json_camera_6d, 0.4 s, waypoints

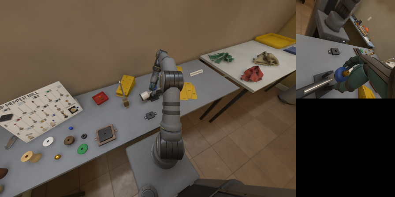R 43 -85 725, 0 61 79, -52 67 -52, 47, tips 13 10 105, 20 69 105, 5 69 105. Base. Head -26 52. Camera 639, 0 -62 -79
{"arm": {"position": [0.043, -0.085, 0.725], "rotation": [0.854, 0.409, -0.323, -0.521, 0.674, -0.523], "gripper": 0.047, "thumb": [0.013, 0.010, 0.105], "index": [0.020, 0.069, 0.105], "middle": [0.005, 0.069, 0.105]}, "base": [0.000, 0.000, 0.000], "head": [-0.455, 0.904]}

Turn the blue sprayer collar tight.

{"arm": {"position": [0.043, -0.084, 0.724], "rotation": [0.999, 0.040, -0.033, -0.052, 0.786, -0.616], "gripper": 0.047, "thumb": [0.013, 0.010, 0.105], "index": [0.020, 0.069, 0.105], "middle": [0.005, 0.068, 0.105]}, "base": [-0.001, 0.000, 0.000], "head": [-0.452, 0.904]}
